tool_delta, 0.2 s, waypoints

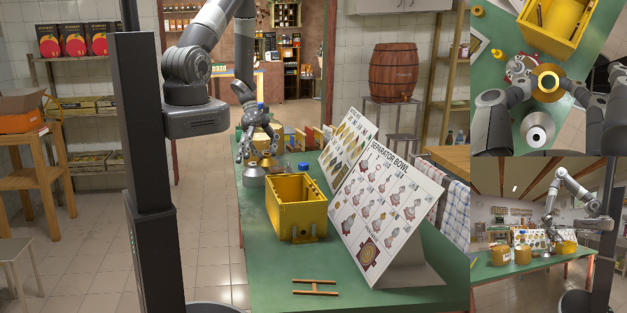R 98 449 1355, 27 84 -48, -88 0 -48, 31, tips 0 -28 176, 30 101 174, 0 26 178, -30 106 171. Base. Camera 629, -1 32 95, 100 4 0

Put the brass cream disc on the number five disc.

R524465492494501509485t500507498i500499501m500489497r500497502 B500500500
